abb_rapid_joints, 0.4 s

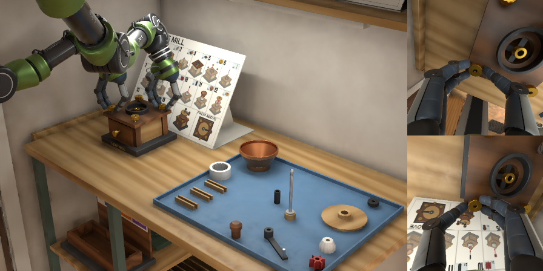R joints -32 39 51 -30 -98 -76, 608 66 125, -4 14 -99, -26 95 15, 22, tips 0 -22 145, 12 16 146, -12 18 146. L joints -2 5 102 30 -96 113, 497 175 125, -5 14 -99, 26 -95 -15, 22, tips 0 23 145, 12 -17 146, -12 -16 146. Torso joints 783. Base. Camera -571 -1283 880, 64 63 -44, 70 -72 -3
T_ROB_R: MoveAbsJ [-31.9,38.9,50.8,-30.4,-98.4,-75.7], vmax, fine, tool0;
T_ROB_R: g_MoveTo 21.5;
T_ROB_R: Set_thumb [0.0,-21.8,144.8];
T_ROB_R: Set_index [11.5,16.0,145.7];
T_ROB_R: Set_middle [-11.5,17.7,146.2];
T_ROB_L: MoveAbsJ [-1.6,4.5,102.3,30.1,-96.3,113.0], vmax, fine, tool0;
T_ROB_L: g_MoveTo 22.3;
T_ROB_L: Set_thumb [0.0,22.6,144.6];
T_ROB_L: Set_index [11.5,-17.3,145.9];
T_ROB_L: Set_middle [-11.5,-16.3,146.1];
Set_torso [783.2];
Set_base [0.0,0.0,0.0];

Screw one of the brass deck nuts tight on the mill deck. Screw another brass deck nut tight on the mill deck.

T_ROB_R: MoveAbsJ [-31.4,32.2,62.6,-25.9,-75.9,-124.7], vmax, fine, tool0;
T_ROB_R: g_MoveTo 17.9;
T_ROB_R: Set_thumb [0.0,-17.7,145.1];
T_ROB_R: Set_index [11.5,16.5,146.4];
T_ROB_R: Set_middle [-11.5,16.5,145.9];
T_ROB_L: MoveAbsJ [-5.0,0.8,106.7,8.9,-76.6,163.5], vmax, fine, tool0;
T_ROB_L: g_MoveTo 19.2;
T_ROB_L: Set_thumb [0.0,19.9,144.5];
T_ROB_L: Set_index [11.5,-16.2,145.7];
T_ROB_L: Set_middle [-11.5,-15.0,145.9];
Set_base [0.1,0.0,0.0];
